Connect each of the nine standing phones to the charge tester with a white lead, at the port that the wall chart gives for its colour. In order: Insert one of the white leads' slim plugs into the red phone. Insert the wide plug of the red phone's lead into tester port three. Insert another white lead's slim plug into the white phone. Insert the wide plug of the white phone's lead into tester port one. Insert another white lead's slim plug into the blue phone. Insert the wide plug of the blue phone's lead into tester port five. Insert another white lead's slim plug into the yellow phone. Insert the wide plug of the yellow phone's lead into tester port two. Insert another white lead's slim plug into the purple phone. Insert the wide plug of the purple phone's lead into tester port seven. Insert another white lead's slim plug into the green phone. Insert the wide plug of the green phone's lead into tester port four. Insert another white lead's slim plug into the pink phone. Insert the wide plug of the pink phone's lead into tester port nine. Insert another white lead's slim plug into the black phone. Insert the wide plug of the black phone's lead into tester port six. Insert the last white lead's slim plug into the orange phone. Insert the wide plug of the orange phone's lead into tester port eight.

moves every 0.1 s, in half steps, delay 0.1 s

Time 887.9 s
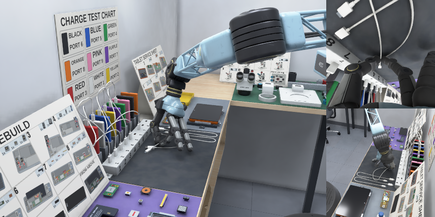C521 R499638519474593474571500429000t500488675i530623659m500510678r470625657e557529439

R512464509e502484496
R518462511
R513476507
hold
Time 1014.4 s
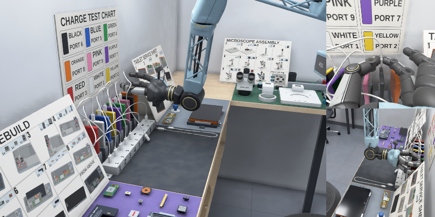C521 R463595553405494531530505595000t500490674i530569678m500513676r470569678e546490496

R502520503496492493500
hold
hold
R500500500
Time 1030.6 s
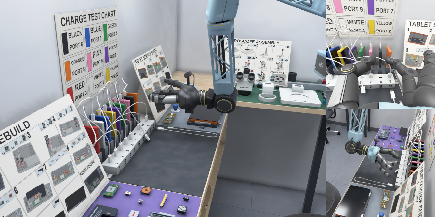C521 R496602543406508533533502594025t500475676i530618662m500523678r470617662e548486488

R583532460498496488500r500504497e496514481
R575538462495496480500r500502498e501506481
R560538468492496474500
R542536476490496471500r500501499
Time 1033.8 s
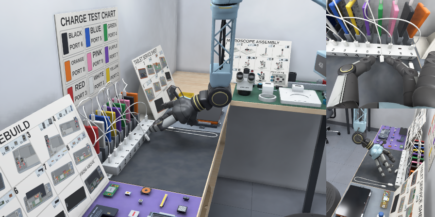C521 R493625524420556523527500596027t500474675i530623658m500524678r470625657e554474481

R465504511
hold
R500498500
hold
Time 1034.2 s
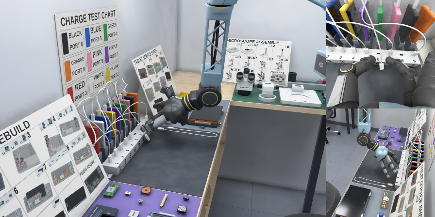C521 R487625526420556523527500596027t500474675i530623658m500524678r470625657e553475483

hold
hold
R483512507
R467522512
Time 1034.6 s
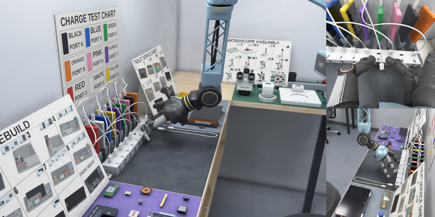C521 R486625526420556523527500596027t500474675i530623658m500524678r470625657e553475483

R471520510
R486510503
R496502500
R498502501
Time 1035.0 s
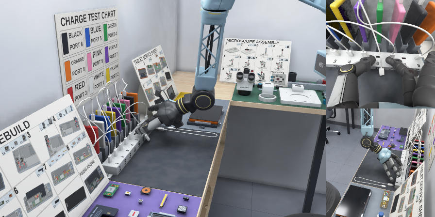C521 R481629528420556523527500596027t500474675i530623658m500524678r470625657e551479485

hold
hold
Rt500510501m500493501
Rt500513500m500492500
Rt500514499m500491499
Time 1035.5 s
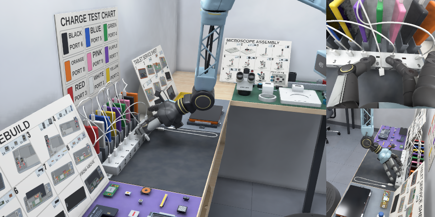C521 R481629528420556523527500596025t500475676i530623658m500523678r470625657e551479485

Rm500490498
Rm500491498
hold
hold
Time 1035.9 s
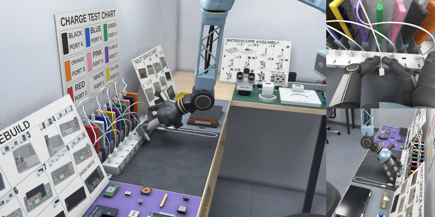C521 R481629528420556523527500596001t500488675i530623658m500512677r470625657e551479485

hold
hold
R508482498
R517466497e517466493
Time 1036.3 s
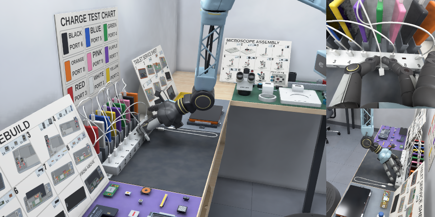C521 R481629528420556523527500596000t500488675i530623658m500511677r470625657e551479485

R525462495e518462492
R529472495e515470494
R532488496e508484493
R533502497
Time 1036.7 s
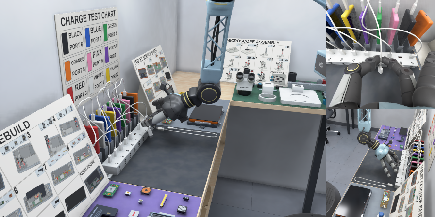C521 R487622527420556523527500596000t500488675i530623658m500511677r470625657e554472484

R520504498
R507502501
hold
hold
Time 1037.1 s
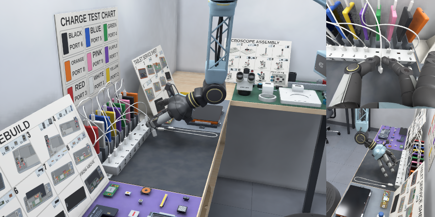C521 R490623526420556523527500596000t500488675i530623658m500511677r470625657e554472484

hold
hold
hold
hold
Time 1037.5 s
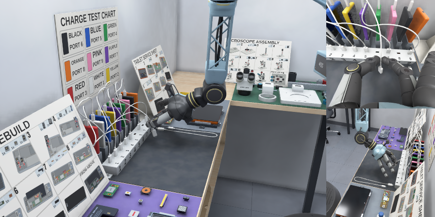C521 R490623526420556523527500596000t500488675i530623658m500511677r470625657e554472484

R501508506500490500500
R501514511500482500500
R502518515500478500500
R502516515499478498500
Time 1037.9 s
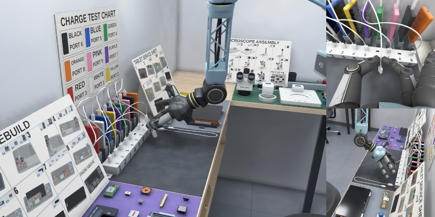C521 R490625528419556516519499598000t500488675i530623658m500511677r470625657e553474487

R502514508497484499500
R500512504498494501500
R491510505
R484508509e495514503
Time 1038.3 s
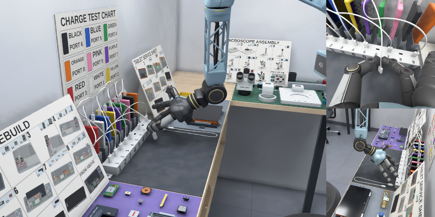C521 R490628529418556509510500599000t500488675i530623658m500511677r470625657e551477494

R480510514e495514503
R481514511
hold
R497504502
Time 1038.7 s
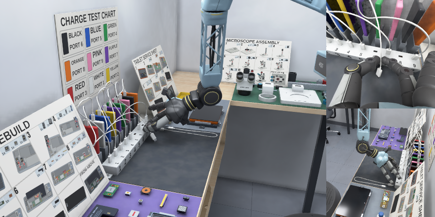C521 R486630532417556508510500599000t500488675i530623658m500511677r470625657e550480495

hold
hold
R502500499
hold
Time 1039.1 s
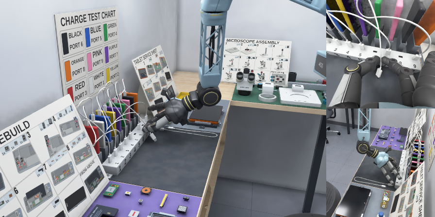C521 R486630532417556509510500599000t500488675i530623658m500511677r470625657e549480495

Rt500496501m500503501
Rt500491501m500508501
Rt500486501m500513501
Rt500488500m500512500
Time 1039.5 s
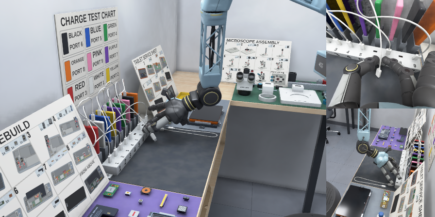C521 R486630531418556509510500599009t500483676i530623658m500515678r470625657e549480495

R503498501m500507500
R518492499t500497500
R534484495t500499500
R541482488500510500500
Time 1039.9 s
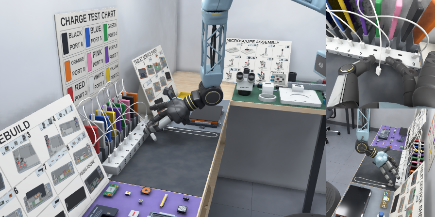C521 R489629531418556509510500599027t500474676i530623658m500524678r470625657e550479495

R544486484500518500500e510484460
R546490481500522500500e510488448
R543492483500522500500
R526494490500516500500
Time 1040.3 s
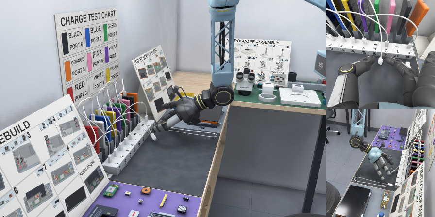C521 R498626528419556519523500597027t500474676i530623658m500524678r470625657e552476489

R509498495
hold
hold
hold
R498502497506510499500t500502500m500498500
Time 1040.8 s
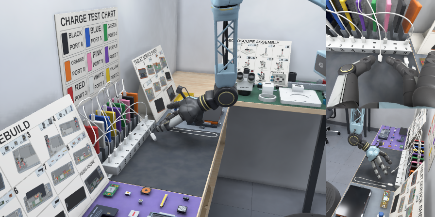C521 R501626527420556523527500596027t500474676i530623658m500524678r470625657e553475485

R494506494511522499500t500505499i500499500m500493498r500497503
R494506490513528499500t500502499i500501499m500498499r500500501
R495506491515530498500t500501500i500503497m500500501
R495506491514530497500m500502501r500501499
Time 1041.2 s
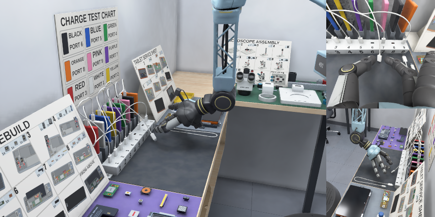C521 R500627526424555535539494592020t500476675i530621661m500520677r470624658e554476476

R494506490514528497500
R495506491515528498500r500502498
R493506492512530498500
R490504494506528490500
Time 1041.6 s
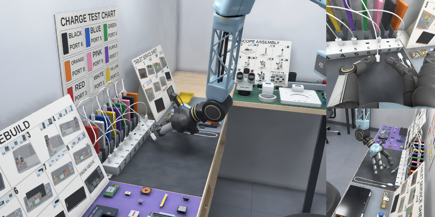C521 R499628525434552555556485581023t500476676i530622659m500522678r470622659e557481460

R486504496500524484500e513494474
R485504497495522480500e510490485
R484504495493522479500r500503497e504490500
R482504496494522481500e498486517
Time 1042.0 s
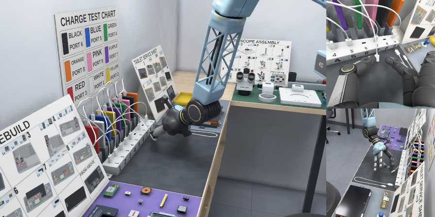C521 R497629525451557566568478570023t500476676i530622659m500522678r470623659e559481454

R483504498494522481500
R483504498493522479500
R483504498494520481500
R491504500495512487500
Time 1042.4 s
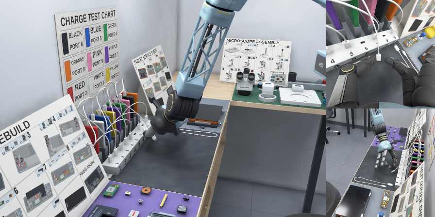C521 R494631524471566570575471559023t500476676i530622659m500522678r470622659e557479461

R498502501
hold
R500498500500500500500
hold
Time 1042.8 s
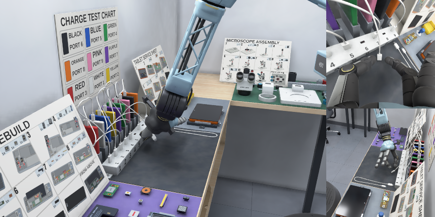C521 R493631524478569569576467556023t500476676i530622659m500522678r470622659e555479467

hold
R501500502
hold
R499502503
R498510508500496500500
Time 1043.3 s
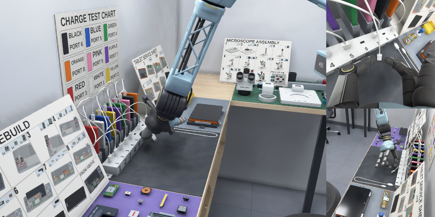C521 R493631524479569569576467556023t500476676i530622659m500522678r470622659e555479467

R494520515497494499500
R494522517
R494516517500498500500
R495512512
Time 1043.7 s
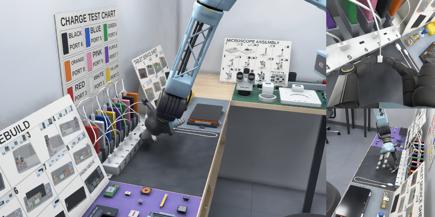C521 R492634527477569568575468558023t500476676i530622659m500522678r470622659e554481469

R498510508
R498506505
hold
hold
